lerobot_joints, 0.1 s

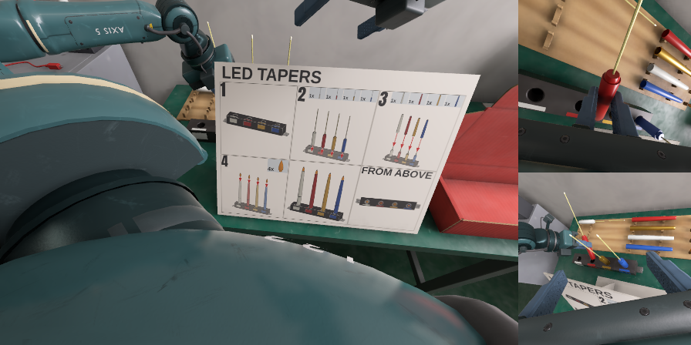R joints 140 -6 -119 80 -12 28 -7, 422 241 321, 17 75 -64, 88 -41 -25, 110. L joints 61 106 -63 118 -90 61 68, 378 478 113, 42 -1 -91, 72 -61 33, 19. Torso joints 259. Base. Head 46 52. Camera 82 54 431, 43 45 -78, 72 -70 0
{"right_j1.pos": 140.2, "right_j2.pos": -6.5, "right_j3.pos": -118.8, "right_j4.pos": 80.3, "right_j5.pos": -11.7, "right_j6.pos": 27.9, "right_j7.pos": -7.3, "right_grip.pos": 100, "left_j1.pos": 60.8, "left_j2.pos": 105.8, "left_j3.pos": -63.1, "left_j4.pos": 118.1, "left_j5.pos": -90.1, "left_j6.pos": 61.3, "left_j7.pos": 68.3, "left_grip.pos": 18, "t1.pos": 259.3, "forward.pos": 0.0, "left.pos": 0.0, "turn_left.pos": 0.0, "pan.pos": 45.9, "tilt.pos": 51.6}

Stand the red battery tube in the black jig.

{"right_j1.pos": 140.3, "right_j2.pos": -6.5, "right_j3.pos": -118.8, "right_j4.pos": 80.3, "right_j5.pos": -11.7, "right_j6.pos": 27.9, "right_j7.pos": -7.3, "right_grip.pos": 100, "left_j1.pos": 61.2, "left_j2.pos": 109.1, "left_j3.pos": -64.9, "left_j4.pos": 120.6, "left_j5.pos": -90.0, "left_j6.pos": 56.0, "left_j7.pos": 59.2, "left_grip.pos": 0, "t1.pos": 259.3, "forward.pos": 0.0, "left.pos": 0.0, "turn_left.pos": 0.0, "pan.pos": 45.9, "tilt.pos": 51.6}
